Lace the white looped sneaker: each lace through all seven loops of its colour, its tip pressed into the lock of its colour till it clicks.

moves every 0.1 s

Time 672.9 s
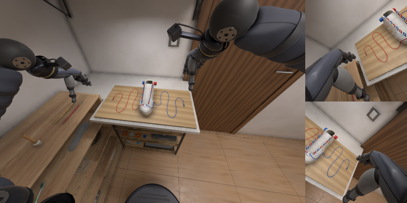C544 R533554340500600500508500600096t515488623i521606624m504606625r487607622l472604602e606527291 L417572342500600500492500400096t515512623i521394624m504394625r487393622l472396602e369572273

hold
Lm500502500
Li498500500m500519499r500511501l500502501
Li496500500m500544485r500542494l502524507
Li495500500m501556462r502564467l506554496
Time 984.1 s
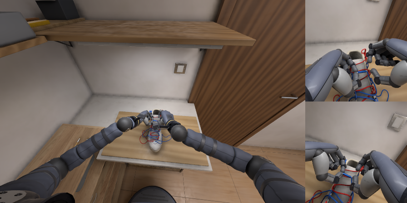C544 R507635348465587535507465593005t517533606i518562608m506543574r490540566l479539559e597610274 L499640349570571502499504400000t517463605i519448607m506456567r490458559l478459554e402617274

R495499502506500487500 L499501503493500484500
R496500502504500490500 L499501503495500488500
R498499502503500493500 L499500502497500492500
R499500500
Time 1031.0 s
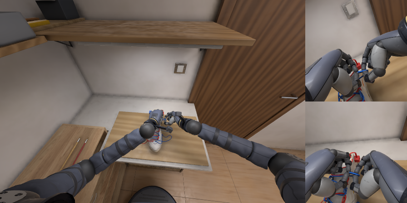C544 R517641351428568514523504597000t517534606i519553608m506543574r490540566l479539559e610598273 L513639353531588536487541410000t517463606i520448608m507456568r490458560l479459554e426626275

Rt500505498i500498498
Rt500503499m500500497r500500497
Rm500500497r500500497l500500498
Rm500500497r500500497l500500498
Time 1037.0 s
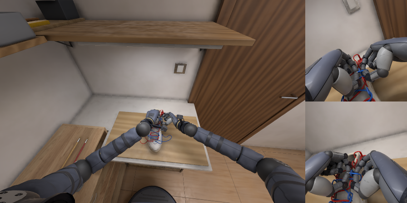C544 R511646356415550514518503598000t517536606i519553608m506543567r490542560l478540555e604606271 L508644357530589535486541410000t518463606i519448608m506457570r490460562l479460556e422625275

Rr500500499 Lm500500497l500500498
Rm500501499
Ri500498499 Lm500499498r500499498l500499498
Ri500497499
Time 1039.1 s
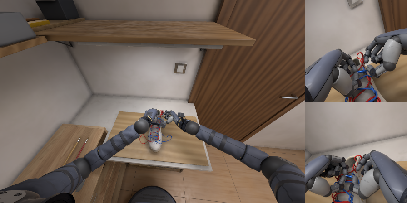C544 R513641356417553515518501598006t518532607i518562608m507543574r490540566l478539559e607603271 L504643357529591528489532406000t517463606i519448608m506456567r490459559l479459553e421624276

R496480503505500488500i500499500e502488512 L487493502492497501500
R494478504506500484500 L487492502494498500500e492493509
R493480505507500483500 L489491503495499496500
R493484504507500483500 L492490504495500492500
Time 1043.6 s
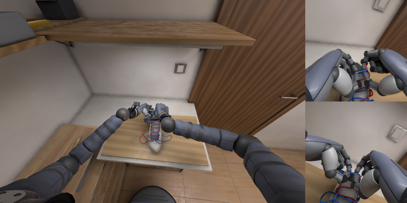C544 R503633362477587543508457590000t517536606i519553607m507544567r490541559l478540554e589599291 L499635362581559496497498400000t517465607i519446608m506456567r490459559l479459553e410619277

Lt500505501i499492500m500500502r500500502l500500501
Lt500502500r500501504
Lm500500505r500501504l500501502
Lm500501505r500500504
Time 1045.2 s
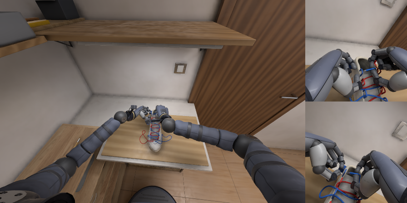C544 R504640364477589540503459591000t517536606i519553607m507544566r490541559l478540554e589599291 L494643363581559497499497400005t517468607i518438608m506457574r491460566l479461560e408619275

Le499499500
R500500500
hold
hold
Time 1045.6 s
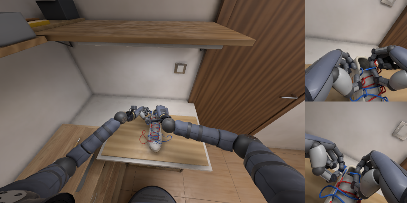C544 R504640364477589540503459591000t517536606i519553607m507544566r490541559l478540554e589599291 L494644363581559497499497400005t517468607i518438608m506457574r491460566l479461560e407619275

R499501500500500502500
R498501500501500504500 L501500500500499499500
R496502500502500505500 L501499500500499498500
R494503500501500504500 L502500500500500498500
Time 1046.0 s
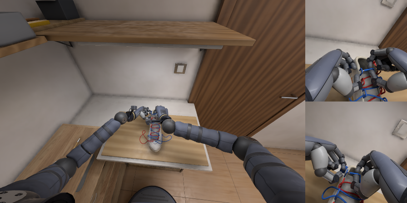C544 R502641364473587542505458591000t517536606i519553607m507544566r490541559l478540554e589601289 L495643363582558498500497400005t517468607i518438608m506457574r491460566l479461560e408620275

R492503500
R491503501 L501500501500500499500
R493503501 L501499501500500498500
R495502500 L501499500
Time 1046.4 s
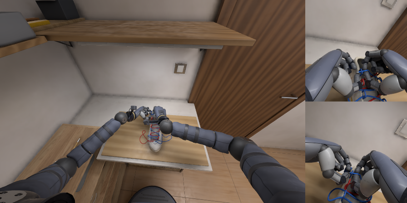C544 R499642364472587542505458591000t517536606i519553607m507544566r490541559l478540554e586602290 L495643363583556498499497400005t517468607i518438608m506457574r491460566l479461560e408620275

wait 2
R500500500
hold
Lt500496500i500504500
Lt500495500i500505500
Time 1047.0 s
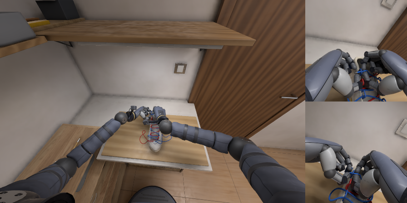C544 R499642364472587542505458591000t517536606i519553607m507544566r490541559l478540554e586603290 L495643363583556498499497400004t517467607i518439608m506457574r491460566l479461560e408620275

Li500505500
Li500505500
Li501505500
Lt500499500i501505500
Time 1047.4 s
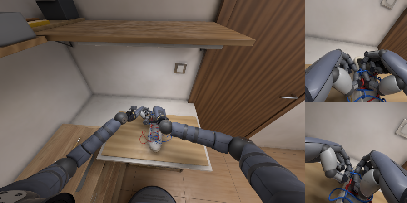C544 R499642364472587542505458591000t517536606i519553607m507544566r490541559l478540554e585603290 L495643363583556498499497400000t517463607i519445609m506457574r491460566l479461560e408620275

Lt500498500
Lt500501499i500502499
Lt501499498i501503498m500500499r500500499l500500499
Lt501498498m500500497r500500497l500500497
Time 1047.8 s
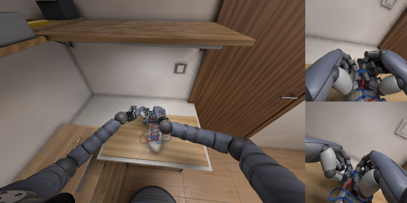C544 R499642364472587542505458591000t517536606i519553607m507544566r490541559l478540554e585603290 L495643363583556498499497400000t517463606i519447608m506457574r491460566l479461560e408620275

Lt501497498i501504498
Lt500497499m500500497r500500497
Li500503498m500500497r500500497l501500498
Lm500500497l501499498
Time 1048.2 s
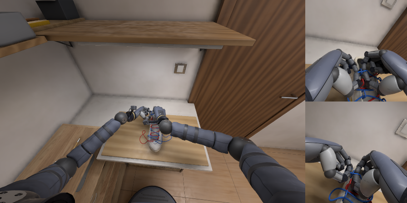C544 R499642364472587542505458591000t517536606i519553607m507544566r490541559l478540554e586603290 L495643363583556498499497400000t518463606i520448608m506457570r491460562l479461557e408620275

Lm500500497r499500497l500499498
hold
hold
Lm500499499r500499499l500499499
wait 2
Rt501501500i500499500 Lt501495498i501504498m500500499r500499499l500500499
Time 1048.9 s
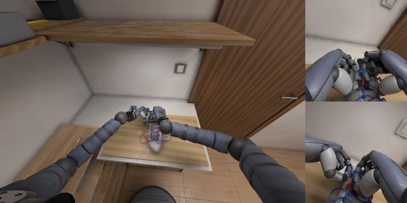C544 R499642364472587542505458591000t517536606i519553607m507544566r490541559l478540554e585603290 L495643363583556498499497400000t517463606i520448608m506456567r490459559l478459554e408620275

Rt501500500i500499500 Lt501494497i501505497m500500498r500499498l500500498
Rt500498500i500502500 Lm500500497l500499498
Rt500497500i500503500 Lt500496498i499504498r500499498
Rt500496501i500505500 Lt500497499i499503499m501500500r500499500l501500500
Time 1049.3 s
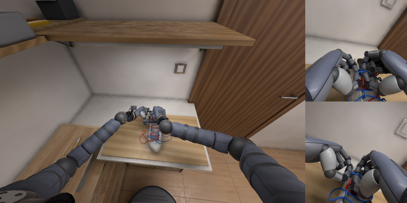C544 R499642364472587542505458591000t517534606i519555607m507544566r490541559l478540554e586603290 L495643363583556498499497400000t518463606i520448608m506456564r490458557l478458552e408620275

Rt500497500i499504500 Lm500500502r500500501l501501501
Rt500499500i499505500m500500504r500500502l500499502 Lm500500503r500501502l501501502
Rt500501500m500500506r500498503l501498503 Lr500501502
R500499500r500498503
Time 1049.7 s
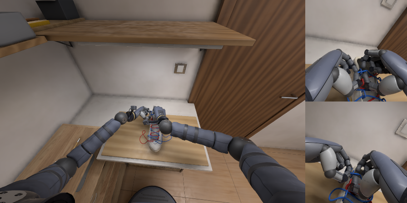C544 R499642364472587542505458591005t517532606i518560607m507543570r490541561l478539555e585603290 L495643363583556498499497400000t517463607i519448608m507456566r490459559l479459553e408620275

R500498499r500499503l501499503
R501495499m499500502 L498501500
R502491498r500500502 L495502500i501503498
R501488498500500501500m500500502r500500502l500500501e504494503 L491503501t501497498
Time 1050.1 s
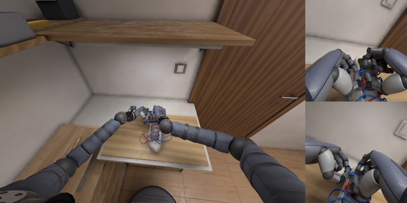C544 R499640364472586542506458591005t517533606i518561607m506543573r490540564l479538558e586602290 L494644363583556498499497400000t517463607i519448608m507456567r490459560l479459554e407619274

R499486498499500503500m500500501e505493503 L488504501r500500499
R496485498497498506500r500501501l500501501 L485503501499500499500m500500499
R491483499495496510500r500501501 L483501501t500496498l500500499
R487485500494496513500l500501501 L482497500497502496500
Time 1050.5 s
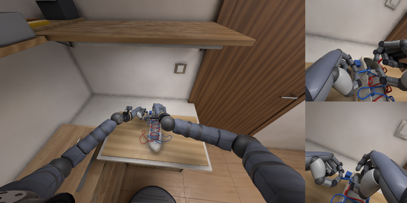C544 R497634363463585537507462592005t517533606i518561607m506543574r490540566l479539559e588599291 L488645364583555497499496400000t518463606i520448608m507456566r490459559l479459554e403617274

R485489499494496514500 L482492499494503493500r500499499
R484494499494496514500 L483489498493504491500m500500499
R484498499494496513500 L485488498493504491500
R484501500495496512500e496502501 L486489498494503492500
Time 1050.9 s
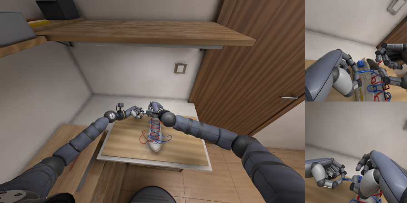C544 R490630362445579527508472596005t517533606i518561607m506543574r490540566l479539560e588600291 L482641362589544488493487401000t517463606i520448608m507456565r490458558l479459553e398614274

R483502500495496512500 L489490499495503493500
R485501499495497511500 L492493499496503495500
R489501499496498508500 L494495499497502496500
R493500500498498505500 L497497499
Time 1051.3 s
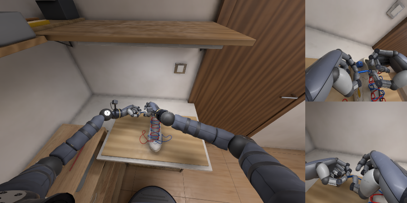C544 R483631362433571519507480598005t517533606i518561607m506543574r490540566l479539560e585601291 L478637362592536482488482402000t517463606i520448608m507456565r490458558l479459553e397613274

R497500500 L499498499499500499500
hold
L500500500
hold
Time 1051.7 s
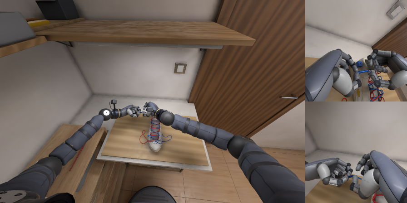C544 R482631362431570518506481598005t517533606i518561607m506543574r490540566l479539560e585601291 L477637362592535482488481403000t517463606i520448608m507456565r490458558l479459553e397613274

hold
R498501500 L499500500
R496503500500501500500 L498499500
R495504500501501500500 L497499500
R494505501501502500500 L498499500
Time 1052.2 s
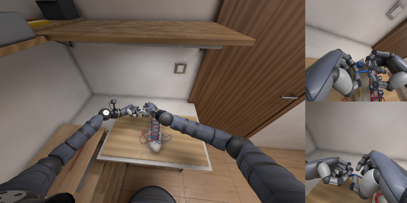C544 R481632362431570519507481598005t517533606i518561607m506543574r490540566l479539560e583603291 L477636362592535482488481403000t517463606i520448608m507456565r490458558l479459553e397613274

R493505501501502500500 L499499499
R494504500
R496503500501501500500
R498502500 L500500500
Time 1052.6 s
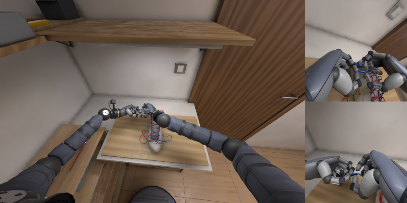C544 R478634362432570521509479597005t517533606i518561607m506543574r490540566l479539560e580605290 L476636362592535482488481403000t517463606i520448608m507456565r490458558l479459553e396613273

R499501500
hold
hold
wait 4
Rt500503500i500497500
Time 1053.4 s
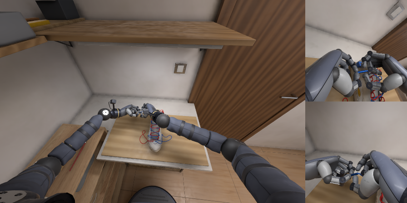C544 R478634362432570522509479597004t517533606i518561607m506543574r490540566l479539560e580606290 L476636362592535482488481403000t517463606i520448608m507456565r490458558l479459553e396613273

R499500500t500505500i500496501
Ri500496500
Ri501495500
Rt500497500i501495500
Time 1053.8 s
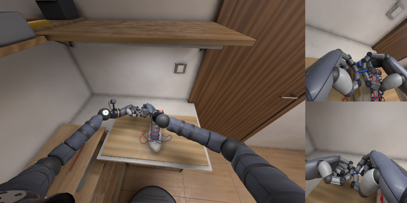C544 R478634362432570522509479597000t517537607i519556608m506543574r490540566l479539560e580606290 L476636362592535482488481403000t517463606i520448608m507456565r490458558l479459553e396613273

Rt500496500i501495500
Rt500498500i500499500
Rt500503498i500498498m500500499r500500499l500500499
Rt500505498i500498498m500500497r500500497l500500497
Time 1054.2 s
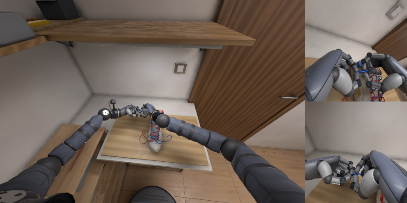C544 R478634362432570522509479597000t517535606i519554608m506543573r490540566l479539559e580606290 L476636362592535482488481403000t517463606i520448608m507456565r490458558l479459553e396613273

hold
Rm500500497r500500497
Rm500500497r500500497l501501498 Lt501495498i500504498m500500499r499500499l500499499
Rm500500497l501501498 Lt501496498i500503498
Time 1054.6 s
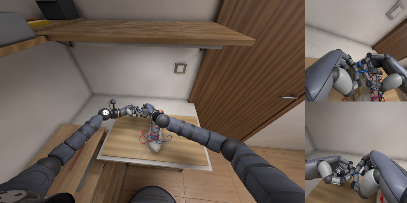C544 R478634362432570522509479597000t517536606i519554607m506544569r490540562l479540556e580606290 L476636362592535482488481403000t517463606i519448608m507456564r490458558l478459552e396613273

Rm500500497r500501498 Lt500499499i500501499m500499500r500500499l501500500
Rr499501498l500500498 Lt500501500i500499500m500500501r501500501l500501501
Ri501497499 Lt500503500i500498500
Rl500500499 Lt500504500i500496500
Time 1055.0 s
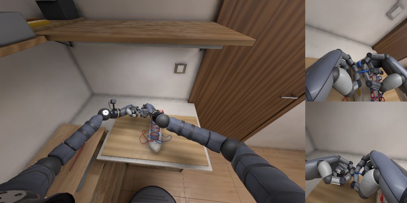C544 R478634362432570522509479597000t517536606i519553607m506544567r490541560l479540554e580606290 L476636362592535482488481403000t517464606i519447608m507456565r491458558l478459553e396613273

Rm500501499 Lt500505500i500494500
Lt500503500i499492500m500501504r499501502l501501502
Lt500501500m500500506r499500504l501501504
Li499497500m500501507l500500503
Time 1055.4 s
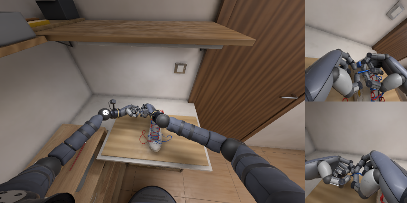C544 R478634362432570522509479597000t517536606i520553608m506544566r490541559l479540554e580606290 L476636362592535482488481403005t517468606i518439608m507456570r490458561l479460556e396613273

L499500500m500500505r500500503l500500503
L496501500r500500502
L491503501m500500502r500500502l500500502
R501500500500500499500 L484505502r500500502
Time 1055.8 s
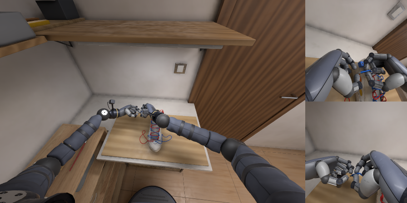C544 R478634362432570522509479597000t517536606i520553608m506545566r490541559l479540554e580606290 L474637362592535482488481403005t517468606i518438608m507457574r490458564l478460558e396613273

R503500502498501495500 L473507503502500501500
R505500504497503491500 L463508503504500503500r500501501
R506500505496504488500e495484515 L456509504505499504500r500501501l501501501e487493492
R507501506496505485500e492482517 L454509504506499504500
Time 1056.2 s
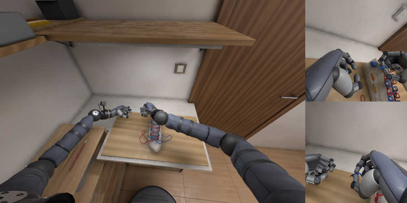C544 R481634364443579521511482598000t517536606i520553608m506545566r490541559l479540554e579602294 L457641364590540485490486401005t517468606i518438608m507457574r490459565l478461559e392611270

R508501507495505484500 L464510505508499506500r500501501
R508502507495505484500 L479511505510499507500
R509502507495505484500 L496512506512498509500
R509502507495505484500 L508513507513498510500
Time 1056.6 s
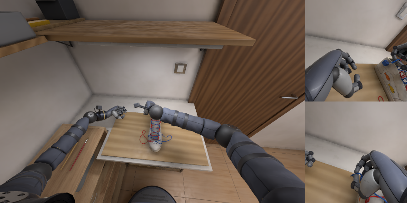C544 R485636367465592518515486598000t517536606i520553608m506545566r490541559l479540554e574595300 L450646366585552494492501400005t517468606i518438608m507457574r490460566l479461560e392612268

R508501507495505484500 L514513508514498511500
R508501507495505484500 L514513508515498511500
R507502507495505484500 L514513507515497511500
R508502507495505484500e478485511 L514514507515497511500
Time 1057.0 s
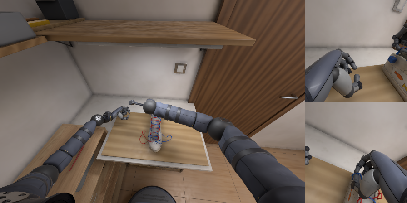C544 R489637370488598513519489598000t517536606i520553608m506545566r490541559l479540554e565590304 L456652370576565509494521402005t517468606i518438608m507457574r490460566l479461560e396616267

R508502507496505484500 L515514507515498511500
R508502507496505484500 L514513507514498510500
R508503507495505485500 L511511505511498508500
R507503507495505486500t502503499r500501499 L508508503508498506500
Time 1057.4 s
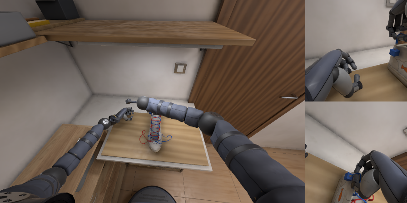C544 R494638373511599506524491597000t517536606i520553608m506545566r490541559l479540554e555585308 L460658374566571524492538408005t517468606i518438608m507457574r490460566l479461560e402620266

R505504505497504489500 L504505502505499504500
R503505502498502492500
R503505501t500503499
R501504501
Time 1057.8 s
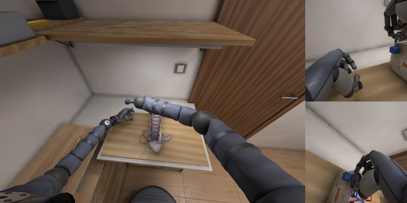C544 R495640374521598503526492596000t518536606i520553608m506545566r490542559l479540554e549584308 L461659374564572526492540409005t517468606i518438608m507457574r490460566l479461560e404621266

hold
hold
hold
R500501499502500501500
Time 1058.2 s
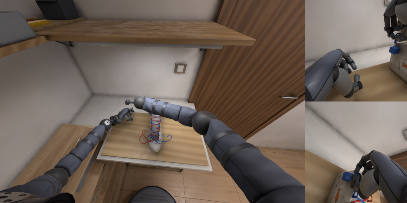C544 R495640374521598503526491596000t518537606i520553608m506545566r490542559l479540554e549584308 L461659374564572526492540409005t517468606i518438608m507457574r490460566l479461560e403621266

R501501499503500502500
R501503499502500502500
R500504500502500502500
R500503500
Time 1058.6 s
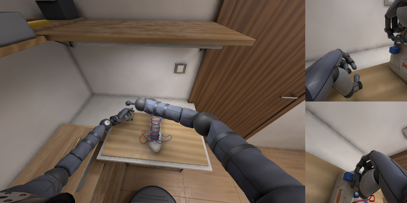C544 R495642374518598507526488596000t518537606i520553608m506545566r490542559l479540554e550586307 L461659374564572526492540409005t517468606i518438608m507457574r490460566l479461560e403621266

R500502500
hold
hold
hold
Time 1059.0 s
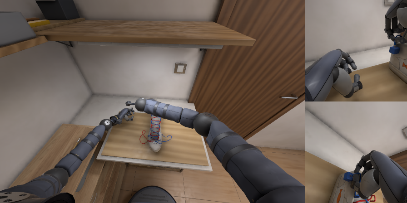C544 R495642374518598507526488596000t518537606i520553608m506545566r490542559l479540554e551586307 L461659374564572526492540409005t517468606i518438608m507457574r490460566l479461560e403621266

R500502500t501508497i501492496m500500501r500500501
Rt502515492i503486491
R500503500t503522486i504480485m500500499r500500499l500501499
R500504500m500500497r500501498l500501498
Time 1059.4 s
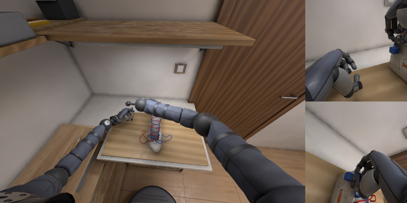C544 R495642374518598507526488596000t517537606i519553608m506545566r490542559l478541553e551586307 L461659374564572526492540409005t517468606i518438608m507457574r490460566l479461560e403621266

R501504500
R501505500m500500497r500501498
R501506500
R501506500
